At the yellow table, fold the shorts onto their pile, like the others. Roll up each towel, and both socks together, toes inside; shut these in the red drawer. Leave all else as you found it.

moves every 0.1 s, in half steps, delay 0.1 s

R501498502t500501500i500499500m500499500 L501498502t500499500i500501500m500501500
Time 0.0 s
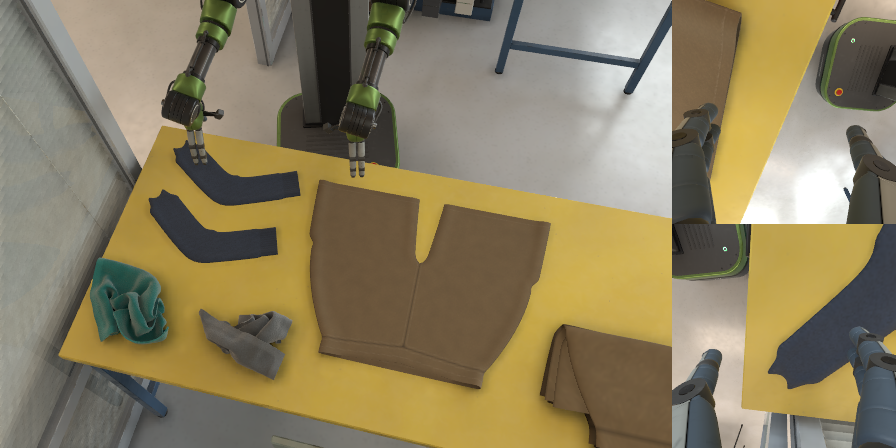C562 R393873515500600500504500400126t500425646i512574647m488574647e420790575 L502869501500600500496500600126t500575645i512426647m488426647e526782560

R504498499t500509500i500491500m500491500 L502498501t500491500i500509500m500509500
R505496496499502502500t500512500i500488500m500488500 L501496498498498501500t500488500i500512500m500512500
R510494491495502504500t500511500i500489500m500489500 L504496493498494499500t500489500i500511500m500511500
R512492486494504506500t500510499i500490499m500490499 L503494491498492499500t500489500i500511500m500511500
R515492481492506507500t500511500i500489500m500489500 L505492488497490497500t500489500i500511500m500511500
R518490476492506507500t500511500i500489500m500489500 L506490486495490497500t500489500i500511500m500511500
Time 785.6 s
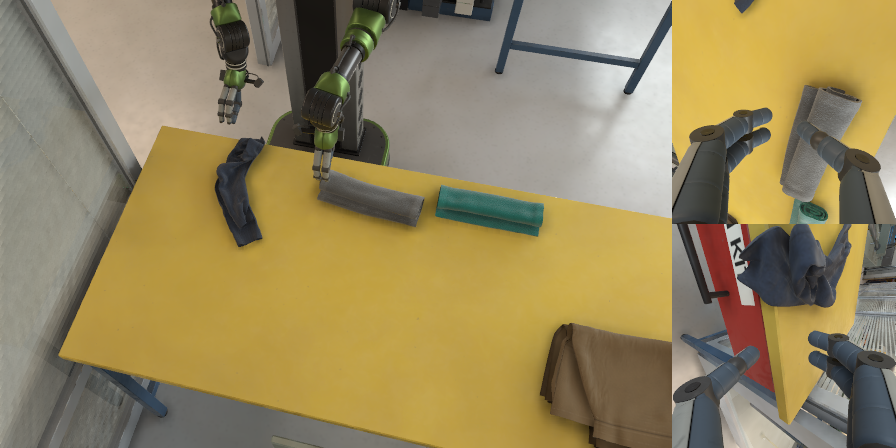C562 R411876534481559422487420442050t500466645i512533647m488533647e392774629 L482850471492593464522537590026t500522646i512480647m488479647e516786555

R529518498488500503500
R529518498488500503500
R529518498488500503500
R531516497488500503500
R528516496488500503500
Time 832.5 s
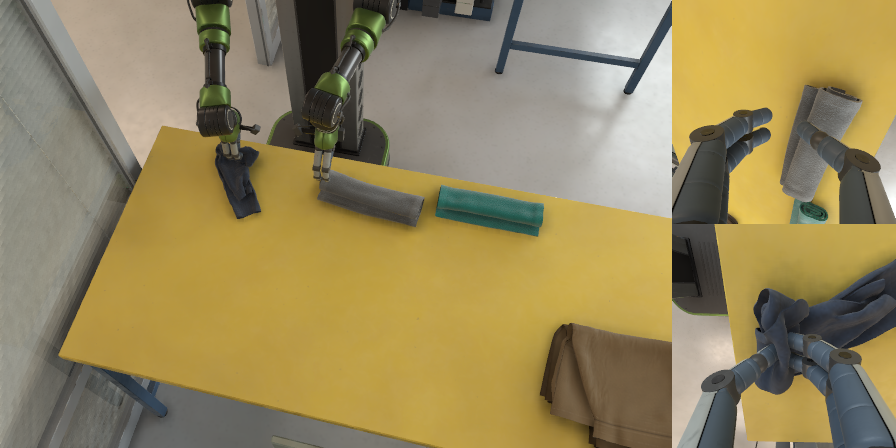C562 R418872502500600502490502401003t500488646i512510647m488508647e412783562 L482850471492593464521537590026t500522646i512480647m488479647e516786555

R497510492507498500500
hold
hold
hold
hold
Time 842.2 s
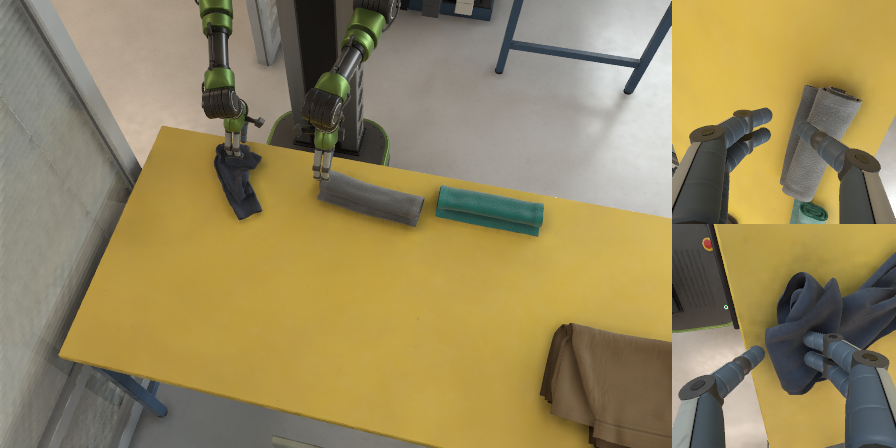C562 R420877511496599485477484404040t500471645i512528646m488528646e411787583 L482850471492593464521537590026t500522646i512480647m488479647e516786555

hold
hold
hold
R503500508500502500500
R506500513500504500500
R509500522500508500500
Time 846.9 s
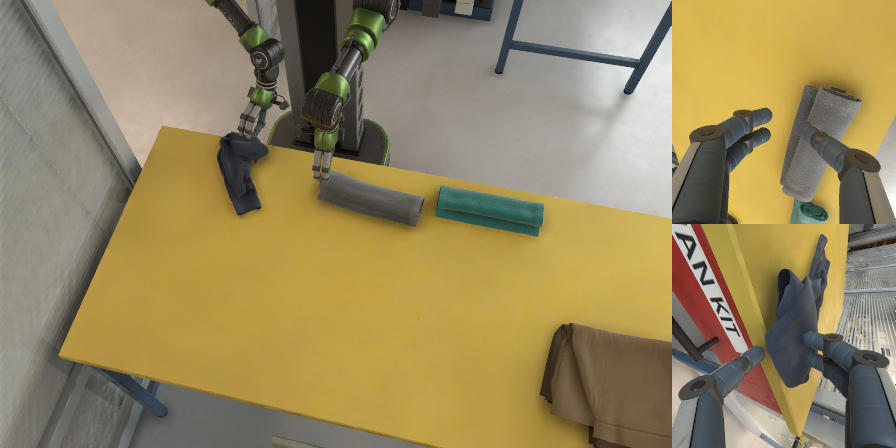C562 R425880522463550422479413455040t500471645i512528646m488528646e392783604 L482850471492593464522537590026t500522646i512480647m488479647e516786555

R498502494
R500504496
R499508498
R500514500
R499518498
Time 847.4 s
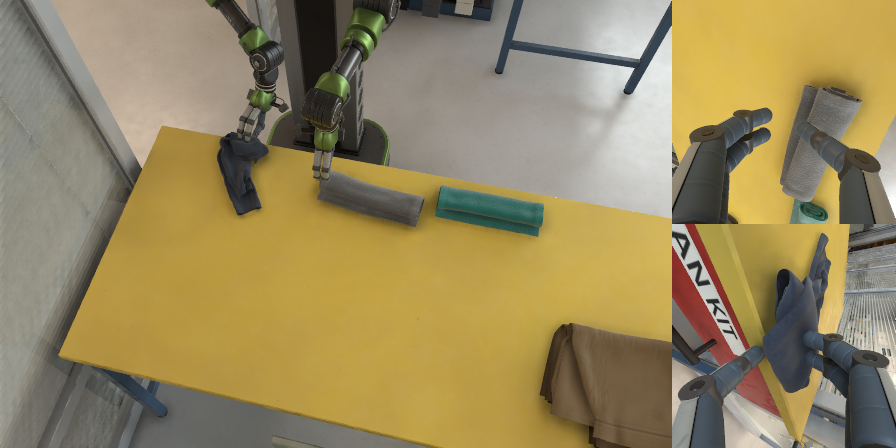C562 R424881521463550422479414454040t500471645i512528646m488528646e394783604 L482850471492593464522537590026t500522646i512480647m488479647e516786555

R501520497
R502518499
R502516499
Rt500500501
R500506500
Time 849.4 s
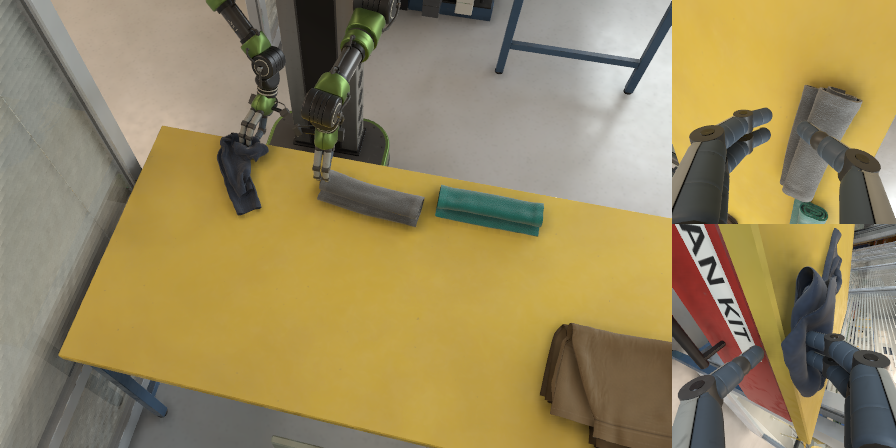C562 R425886521463550422478413455041t500470645i512529647m488529647e396784601 L482850471492593464521537590026t500522646i512480647m488479647e516786555

R505500516i500497500
R505502516
R505502516
R504500514
Rm500496499
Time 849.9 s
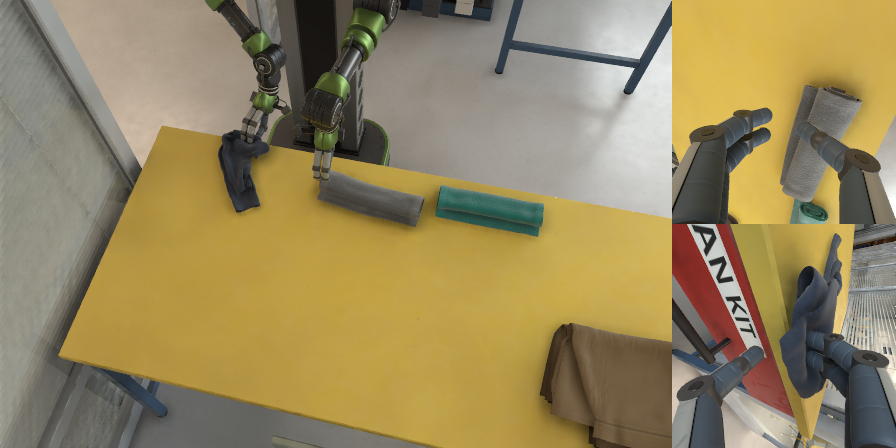C562 R426886524463550422479413455041t500470645i512529647m488529647e395784601 L482850471492593464521537590026t500522646i512480647m488479647e516786555

hold
Ri500496499
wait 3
Rt500504501i500493500m500494500
R501498502i500494500m500495500
R500496500t500504500m500495500
R498494501t500505500i500493500m500494500
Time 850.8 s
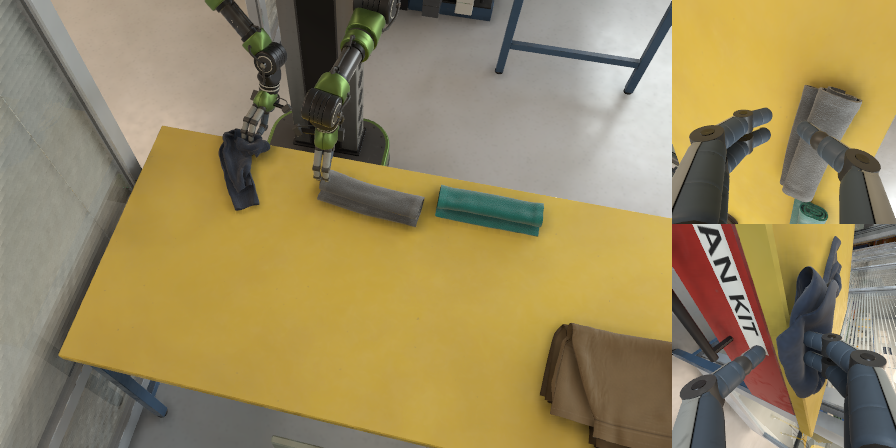C562 R426886525463550422479413455037t500473646i512527647m488527647e394784601 L482850471492593464522537590026t500522646i512480647m488479647e516786555

R498494501t500505500
R498494501t500505500i500493499m500494499
R498494501t500505500i500492499m500493499
R498494501t500505500i500492499
R498494501t500505500i500493499m500494500
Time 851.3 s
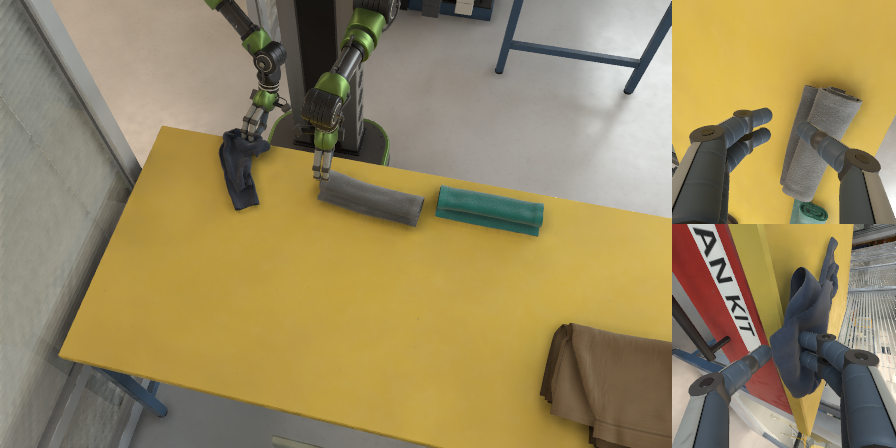C562 R426885524463550422478413455025t500480646i512522647m488522647e394784601 L482850471492593464521537590026t500522646i512480647m488479647e516786555

R498494501t500505500i500493499m500494500
R498494501t500505500i500493499m500494500
R498494501t500505500i500493499m500493499
R498494501t500505500i500493499m500493499
Rt500505500i500493499m500493499
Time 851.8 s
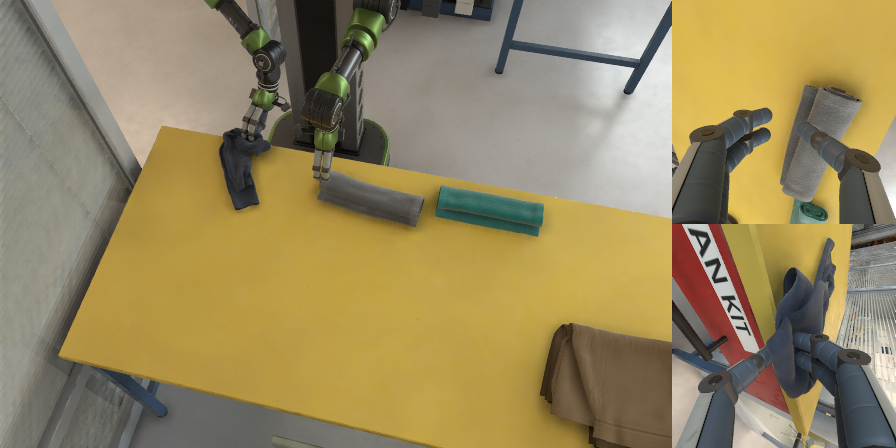C562 R425883524463550422478413455011t500488646i512515647m488516647e393784602 L482850471492593464521537590026t500522646i512480647m488479647e516786555

R500496500t500506499i500493499m500493499
Rt500506499i500493499m500493499
Rt500502499i500495499m500497499
Rt500508497i500492497m500492497
Rt500514494i500487495m500487495
Rt500518491i500484493m500483493
hold
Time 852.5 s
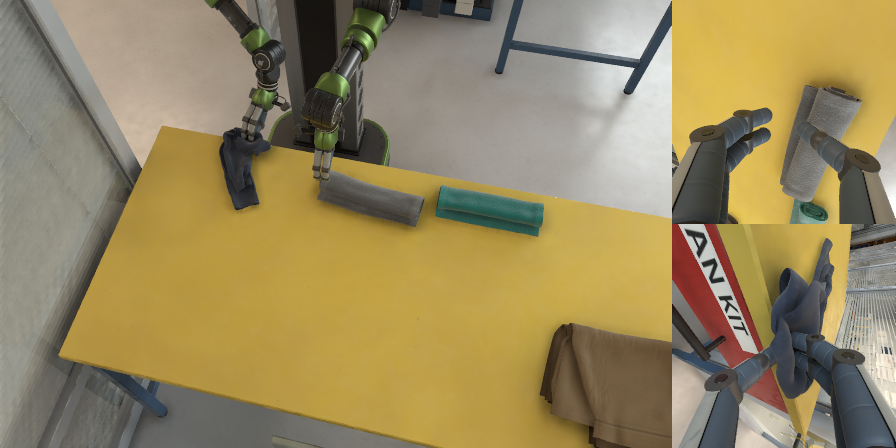C562 R425883524463550422478413455005t500491646i512513648m488514648e393784603 L482850471492593464522537590026t500522646i512480647m488479647e516786555

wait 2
R499496503502500499500
R499492503503500498500
R498486504507500496500
R499482503511500495500
R497476502515498493500
R498472501518498491500
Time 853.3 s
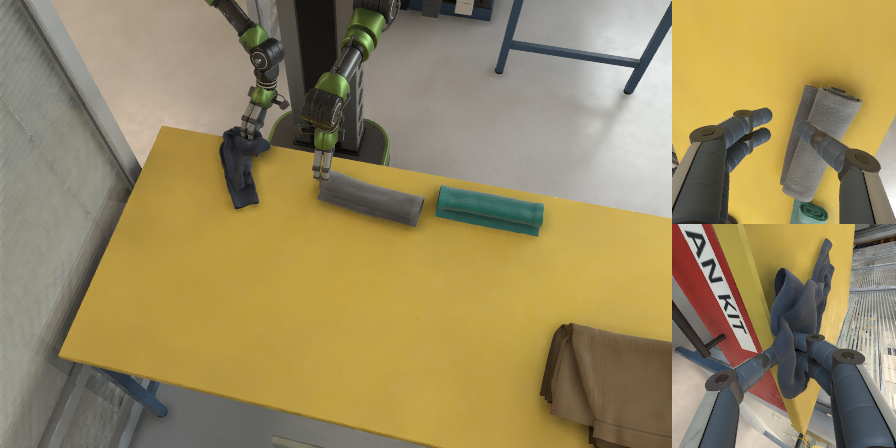C562 R425881524464554424477416451004t500492645i512513648m488514648e392783606 L482850471492593464522537590026t500522646i512480647m488479647e516786555

R496470498521496489500
R497470495524496489500
R496470493524494489500
R496470490526492488500
R494472487526492488500
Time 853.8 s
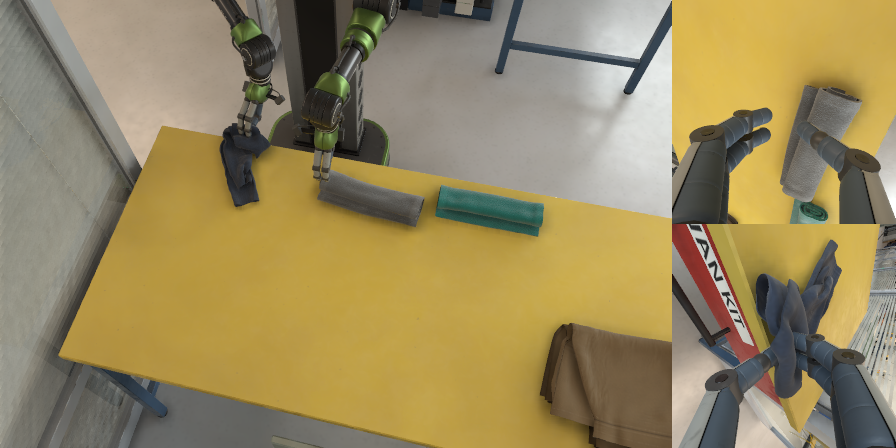C562 R424876523470567432473426439004t500492645i512512648m488513648e394782611 L482850471492593464522537590026t500522646i512480647m488479647e516786555

R495474484526492488500
R494476483526490488500
R494478483527490490500
R491478482527490490500
R490480480528490492500
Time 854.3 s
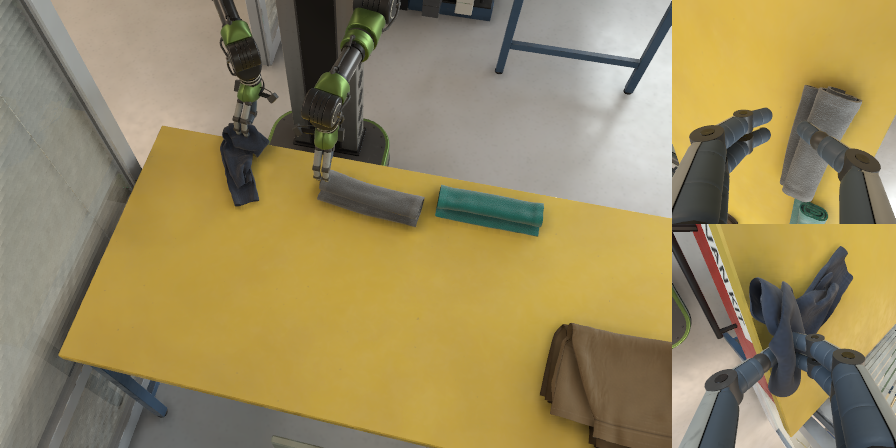C562 R423871520480581445472442424004t500491645i512512648m488513647e401783612 L482850471492593464522537590026t500522646i512480647m488479647e516786555

R489482479528490492500
R489484476528490492500
R488488474528490492500
R488492474526490493500
R488496474526488493500
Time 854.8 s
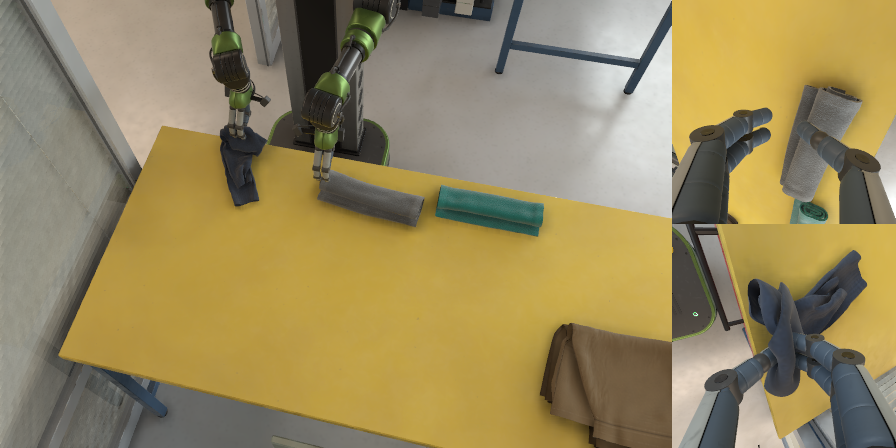C562 R421867516489592461475460412004t500491646i512512647m488513647e408785603 L482850471492593464521537590026t500522646i512480647m488479647e516786555

R489498471525488494500
R488498470525486494500
R488500470523486495500
R489500471521486496500
R489502471522486498500
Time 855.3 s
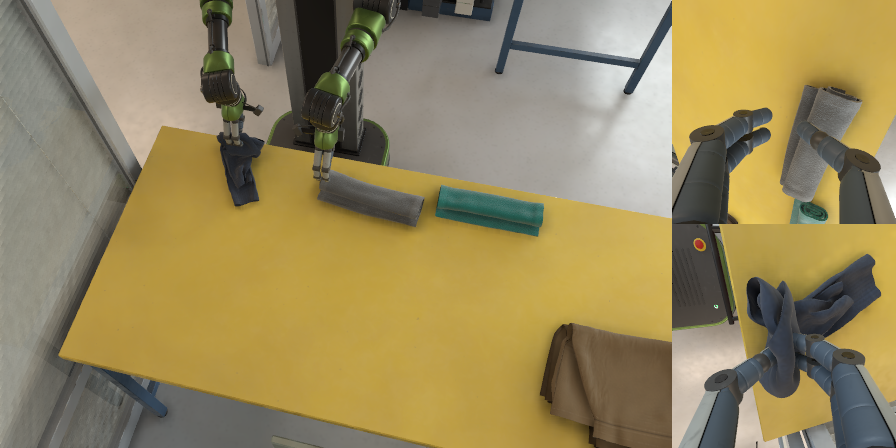C562 R419867510496597478482478404004t500491646i512512647m488512647e411787589 L482850471492593464521537590026t500522646i512480647m488479647e516786555

R492504472521486499500
R492506472521488499500
R491510475518488498500
R492514477518488498500
R493516478516490499500
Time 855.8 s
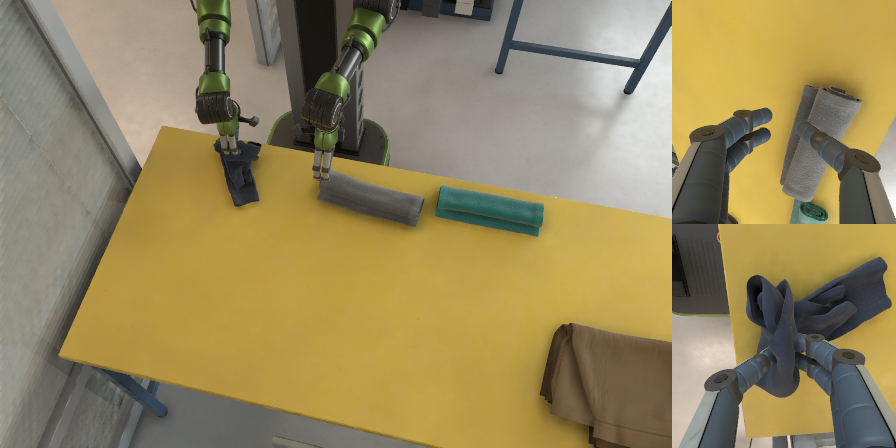C562 R417869504499600492491492401004t500491646i512512647m488512647e412786573 L482850471492593464521537590026t500522646i512480647m488479647e516786555

R495516482514492500500
R496512486512494500500
R496510490509494499500
hold
hold
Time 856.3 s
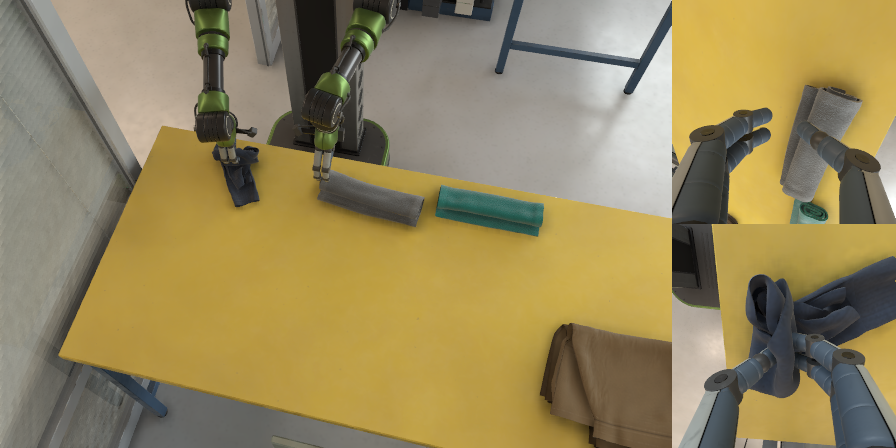C562 R416872500500600503498503400004t500491646i512512647m488512647e412783560 L482850471492593464521537590026t500522646i512480647m488479647e516786555

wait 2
Rm500486494
Rt500509495i500492496m500493496
Rt500492499i500506499m500506499
Rt500482500i500515500m500515500
Rt500480500i500517500m500516500
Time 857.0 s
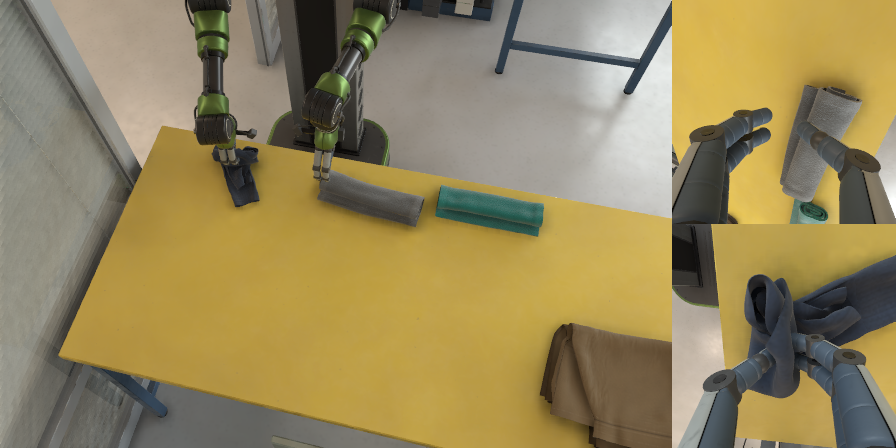C562 R416872500500600503498503400006t500489645i512512647m488513646e412783560 L482850471492593464521537590026t500522646i512480647m488479647e516786555

Rt500485500
Rt500494500i500505500m500505500
Rt500499500m500501500
hold
R500500500
hold
R501498497497500499500
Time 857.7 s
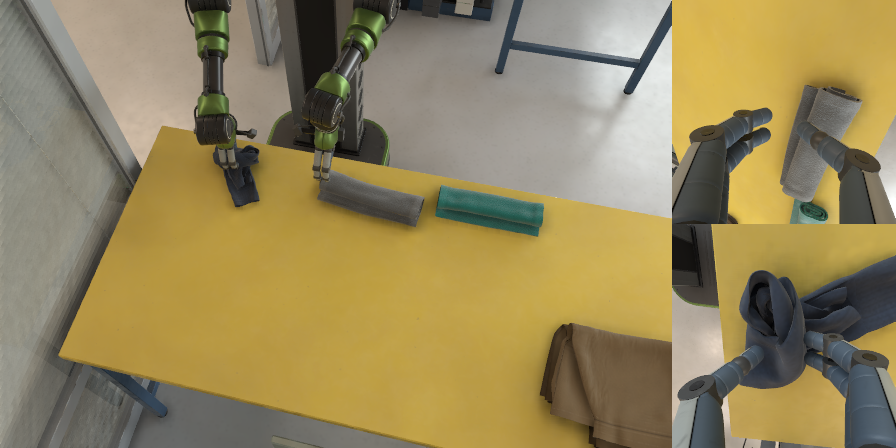C562 R416872500500600503498503400040t500470645i512528647m488528646e412783560 L482850471492593464521537590026t500522646i512480647m488479647e516786555

R501498497
R500498496
hold
R500498496498500501500
R501498494497500499500
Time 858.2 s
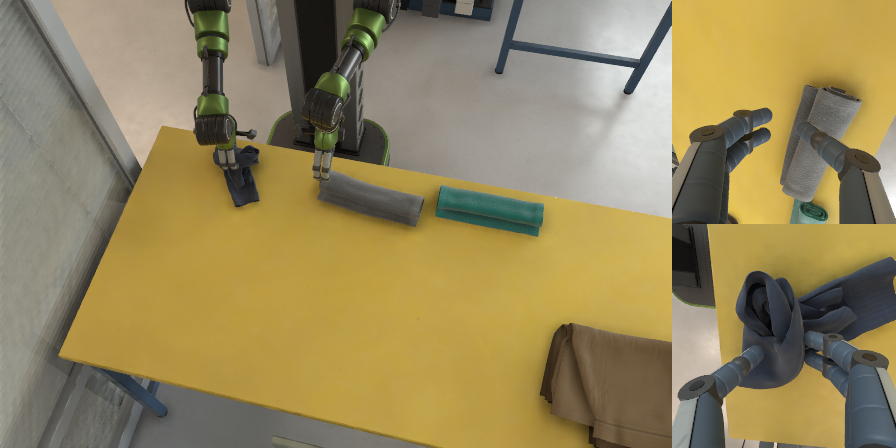C562 R416872499500600502498502400040t500470645i512528647m488528646e412783559 L482850471492593464521537590026t500522646i512480647m488479647e516786555

R500498493496500500500
R501498490
R500500488496500500500
R500500486493500500500
R500498486493500500500
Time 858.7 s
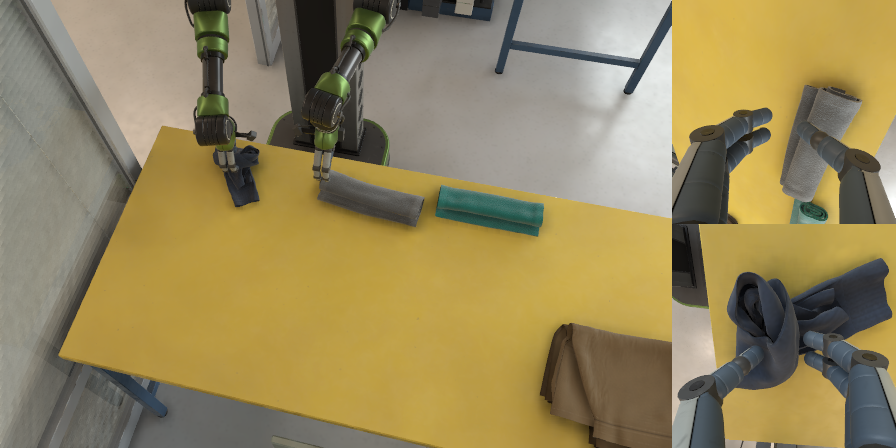C562 R416872497500600500498500400040t500470645i512528647m488528646e412782559 L482850471492593464521537590026t500522646i512480647m488479647e516786555

R499498487493500500500
R499498491493500500500
R498498494
R501498497496500500500
R500498500496500500500
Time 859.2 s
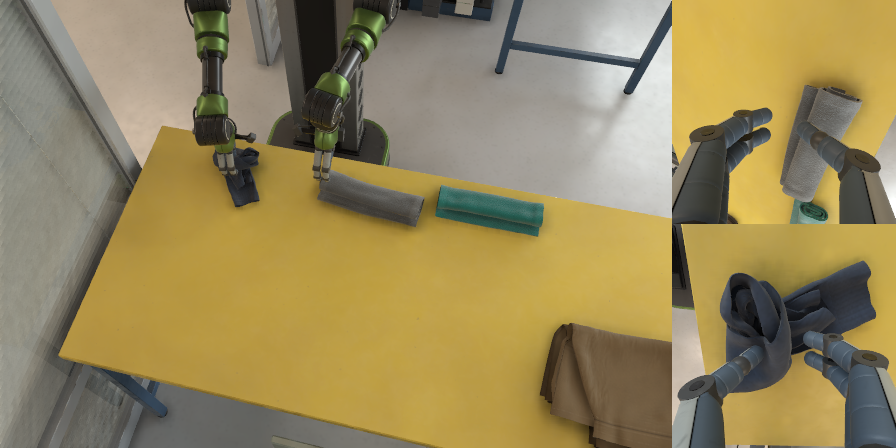C562 R416872494500600495498495400040t500470645i512528647m488528646e412782559 L482850471492593464521537590026t500522646i512480647m488479647e516786555

R501496502
R500492504
R500490504497500499500
R500488507
R500488507
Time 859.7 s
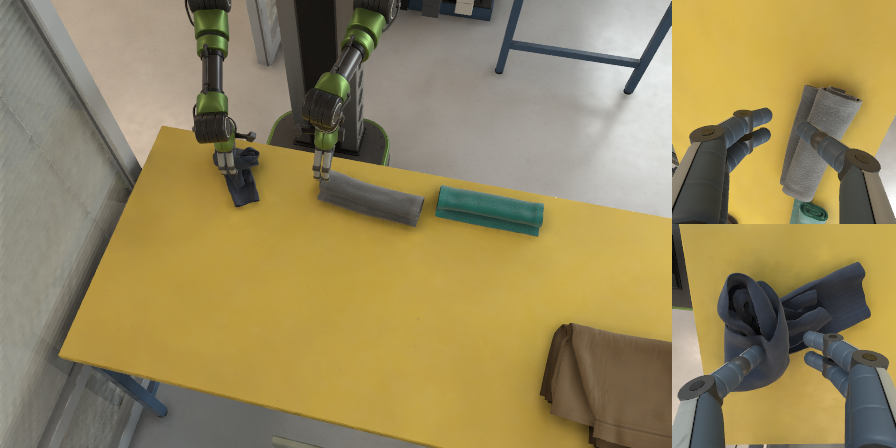C562 R416871494500600493498493400040t500470645i512528647m488528646e412783561 L482850471492593464521537590026t500522646i512480647m488479647e516786555

R500488507498500501500
R500488507496500500500
R501488509
R502488515493502500500
R503488524491504501500
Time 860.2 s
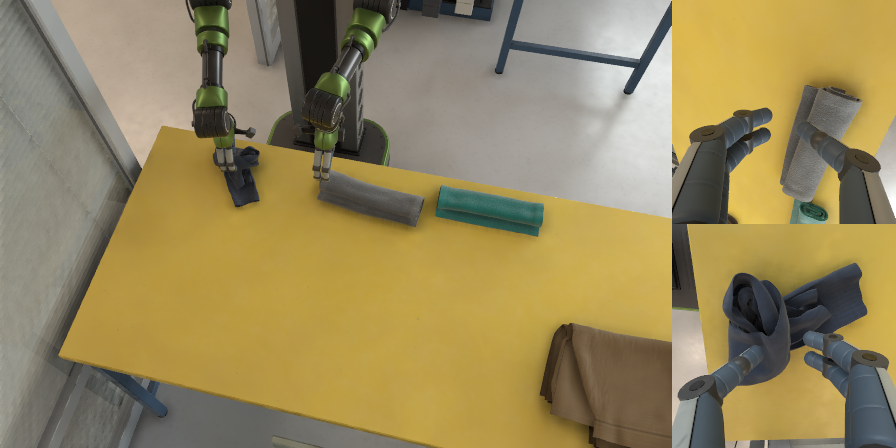C562 R416869495500600491498491400040t500470645i512528647m488528646e412784564 L482850471492593464521537590026t500522646i512480647m488479647e516786555

R505486537488504500500
R505486544487506501500
R507486552485508502500
R507486555484508501500
R506488551484506501500
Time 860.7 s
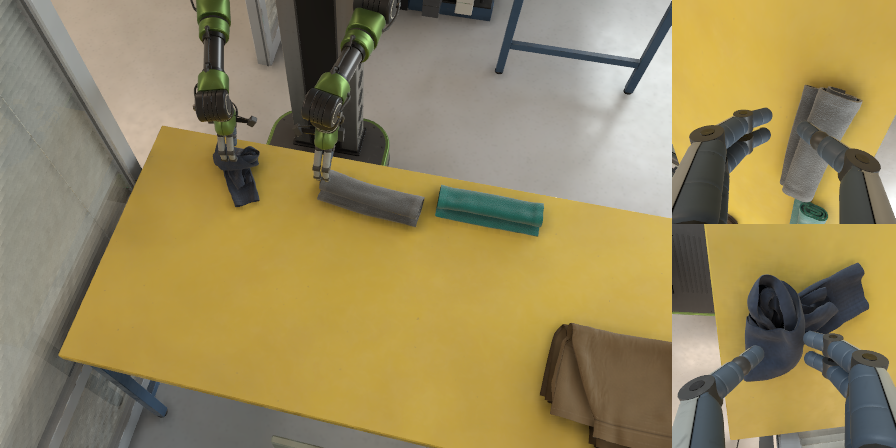C562 R417866502499599483495483402040t500470645i512528647m488528646e412786577 L482850471492593464521537590026t500522646i512480647m488479647e516786555

R504490540488506500500
R503494524
hold
hold
hold
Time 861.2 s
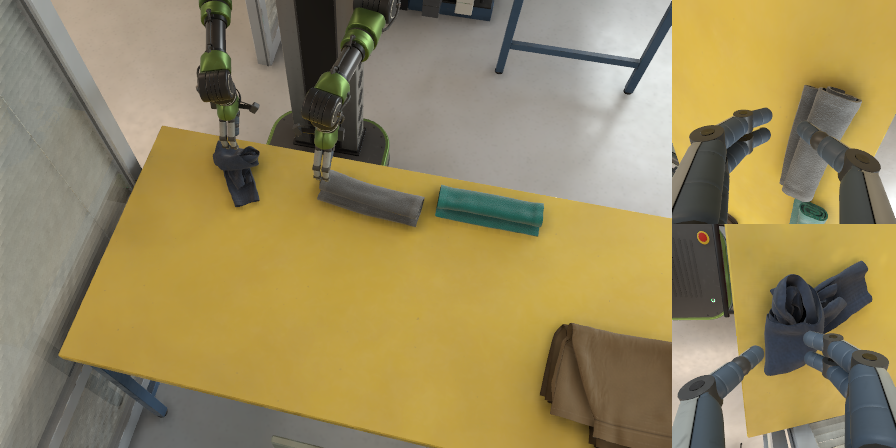C562 R417865509498597476491476403040t500470645i512528647m488528646e411787589 L482850471492593464521537590026t500522646i512480647m488479647e516786555

hold
hold
R499502503500502500500 L500498504
R501506502502504499500
R501510502504506500500
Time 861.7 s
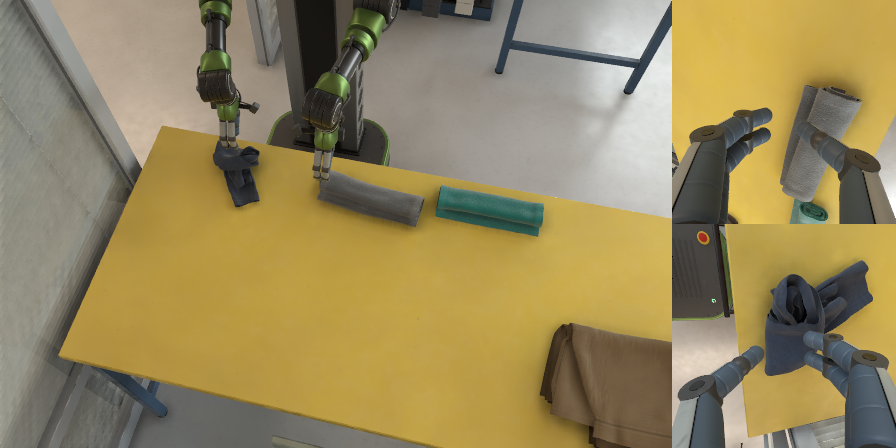C562 R417865509498597476491476403040t500470645i512528647m488528646e411787589 L482850471492593464521537590026t500522646i512480647m488479647e516786555

R502514499504508500500
R500516500504508500500
R502516499504508500500
R500516500504508500500
R501516502506508498500
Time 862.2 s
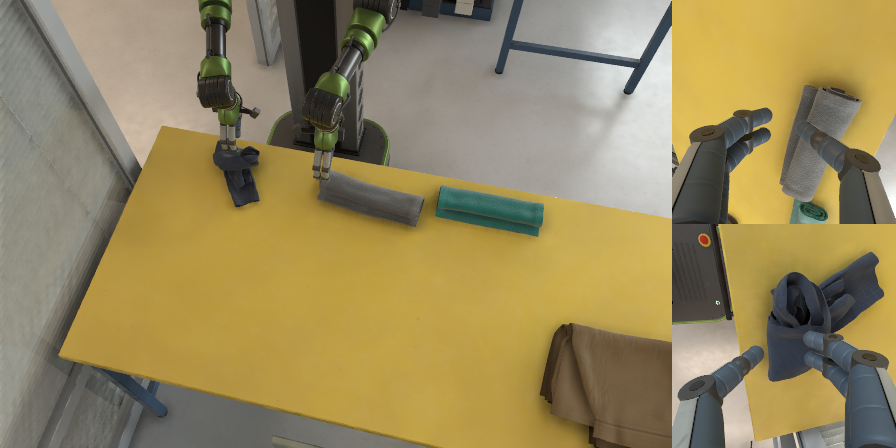C562 R418868509497598480485479403040t500470645i512528647m488528646e411787587 L482850471492593464522537590026t500522646i512480647m488479647e516786555

R501518502506508498500
R501518502504506500500
R502518499504506500500
R501518502504504500500
R501518502504504500500
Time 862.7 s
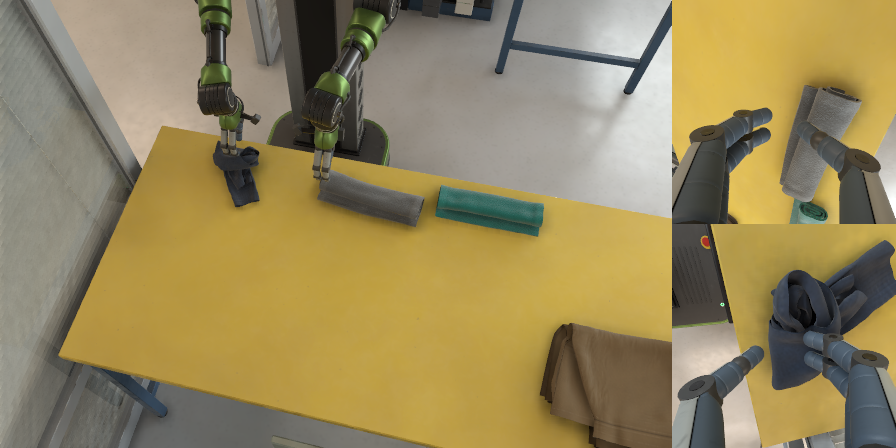C562 R418872509497599484480483403040t500470645i512528647m488528646e411787583 L482850471492593464521537590026t500522646i512480647m488479647e516786555

R501518502503504498500
R500516500
R500514500502502499500
R501508502
hold
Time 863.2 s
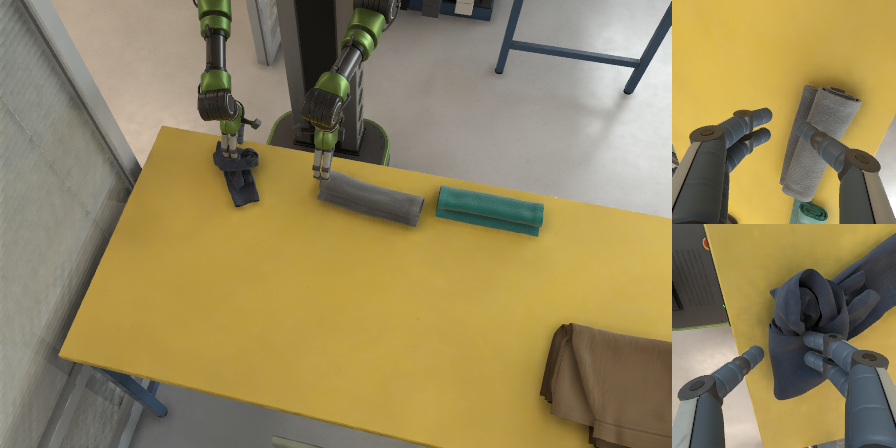C562 R418876509497599486478485404040t500470645i512528647m488528646e411786580 L482850471492593464521537590026t500522646i512480647m488479647e516786555

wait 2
R501500502
R501504502
R501506502
R501506502503500501500
R500506500
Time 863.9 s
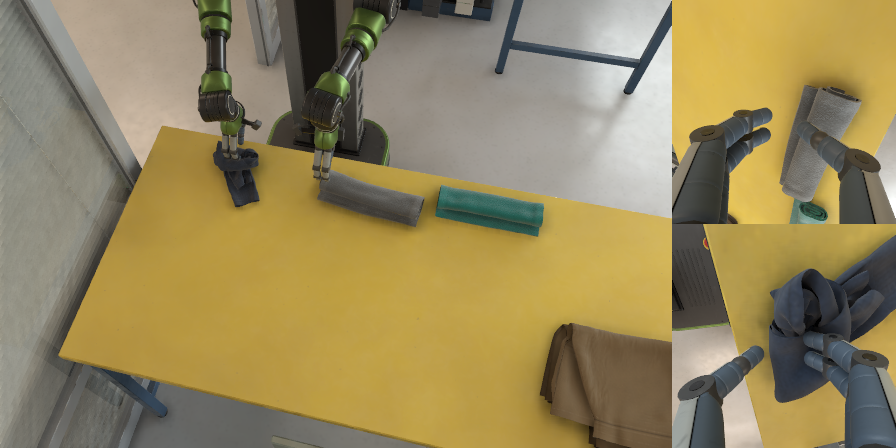C562 R418877509497599486478486403040t500470645i512528647m488528646e411786580 L482850471492593464521537590026t500522646i512480647m488479647e516786555

R500506500
R501508502
R501508502
R501508502502502499500
R499508503
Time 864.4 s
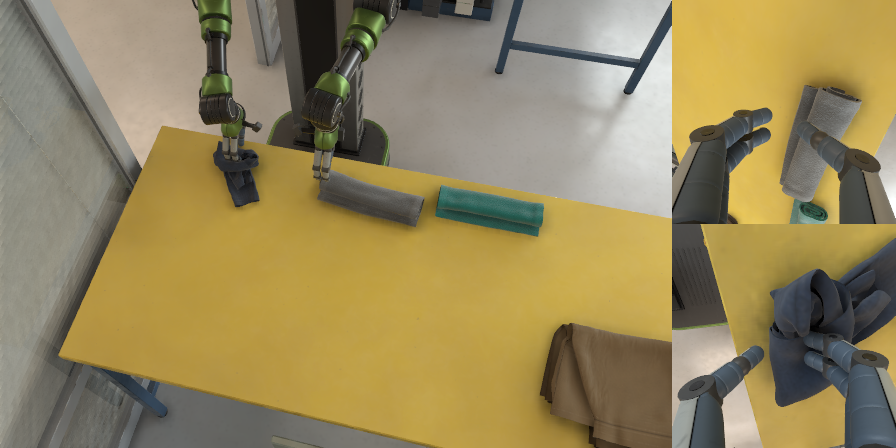C562 R418878509497599487478487403040t500470645i512528647m488528646e412786578 L482850471492593464521537590026t500522646i512480647m488479647e516786555

R499506503
hold
hold
hold
Ri500500499
hold
hold
hold
hold
Ri500500501
hold
hold
Ri500500501
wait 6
Rm500499501
hold
hold
Rm500499500
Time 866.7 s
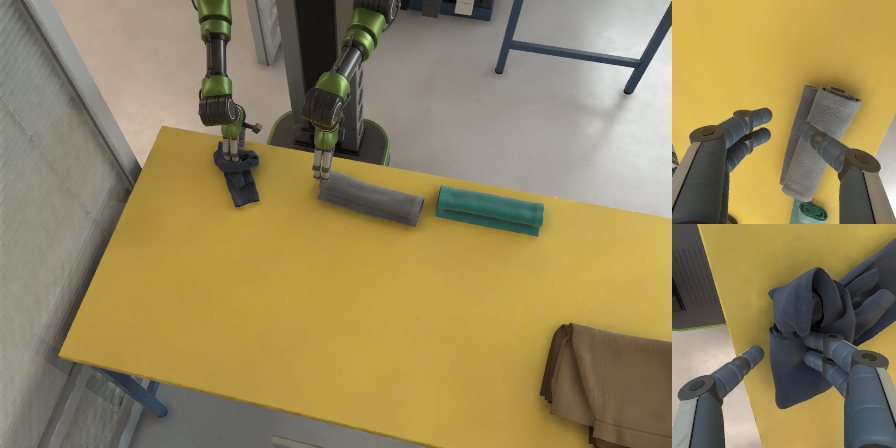C562 R418879509497599488477487403040t500470645i512528647m488528646e412786577 L482850471492593464521537590026t500522646i512480647m488479647e516786555

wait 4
Rm500500499
hold
Ri500500499
hold
R500502504
R504502510
R506502517i500500501
R509500525500502500500
R510500531i500499501
R511502536498504501500
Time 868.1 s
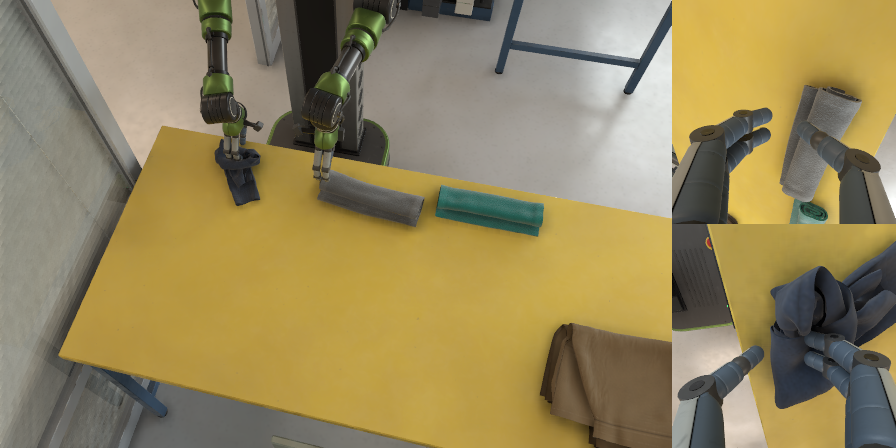C562 R419879512497599488477487404041t500470645i512529647m488528646e412786580 L482850471492593464521537590026t500522646i512480647m488479647e516786555

R511502536
R510504534496504500500
R508504528494502502500i500498500m500499501
R508506523492502503500
R507506522488502503500
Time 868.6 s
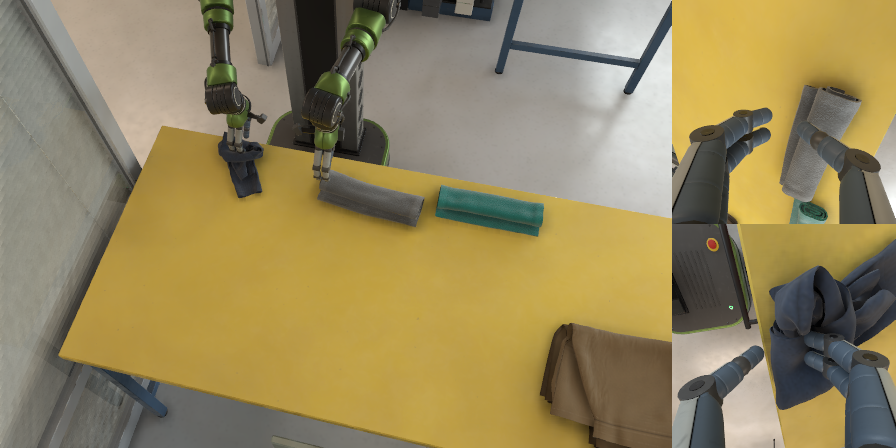C562 R421880518495599484475484405041t500470645i512529647m488528647e411787588 L482850471492593464521537590026t500522646i512480647m488479647e516786555

R506508517480502506500
R505510518474500507500
R506512517469500510500
R505512518466500510500m500498499
R506512517466502510500
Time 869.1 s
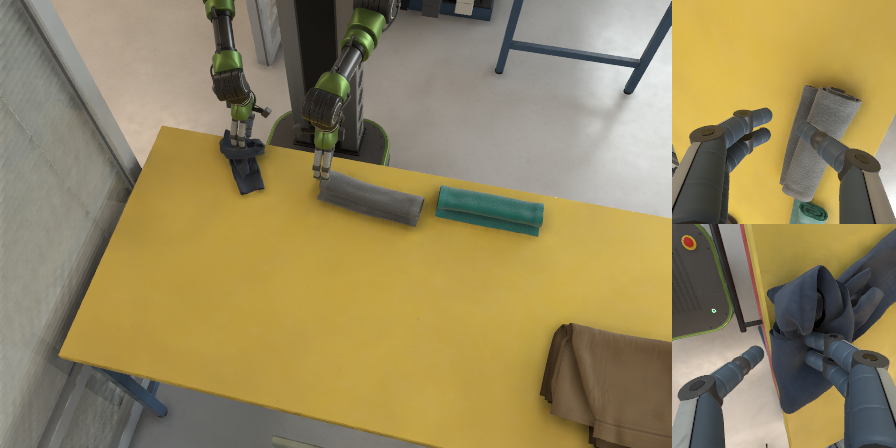C562 R422881520491594469475467409041t500471645i512529647m488529647e409786597 L482850471492593464521537590026t500522646i512480647m488479647e516786555

R503510517468502509500i500497499
R505510516468500509500
R503512517466500510500
R505512516464500511500
R505512516464502511500
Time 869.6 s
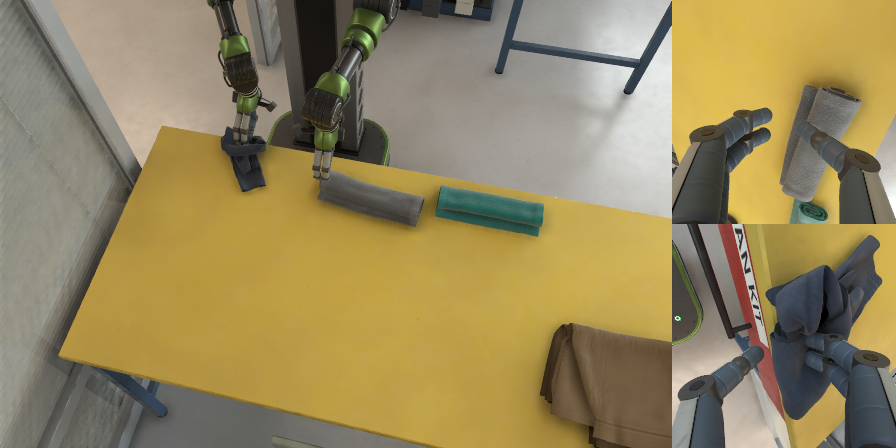C562 R422883522484583447477445420040t500471645i512528646m488528647e405784608 L482850471492593464521537590026t500522646i512480647m488479647e516786555

R505512516464502511500i500497500
R504512514464500511500
R504510514466500510500
R504510514466500510500i500496500
R504510514468500509500
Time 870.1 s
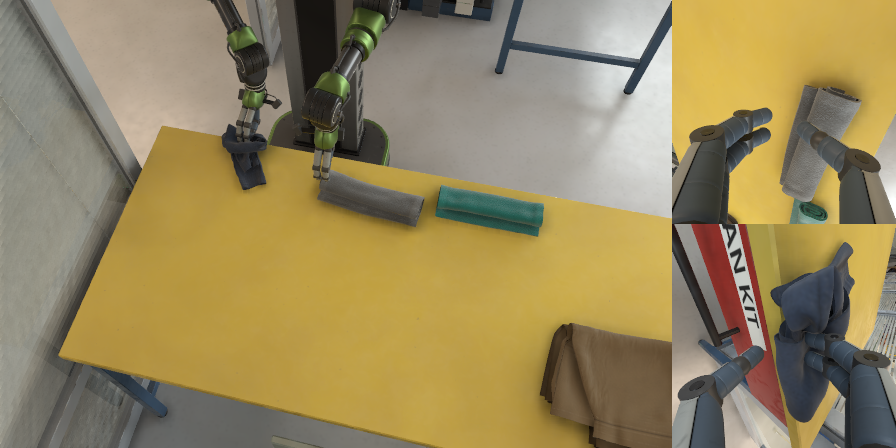C562 R423885524477564426482423439041t500471645i512529647m488528647e395782611 L482850471492593464521537590026t500522646i512480647m488479647e516786555

R505510511472500508500
R504508510478500507500i500495499
R503504505484500505500i500494499
hold
R501502502496500500500
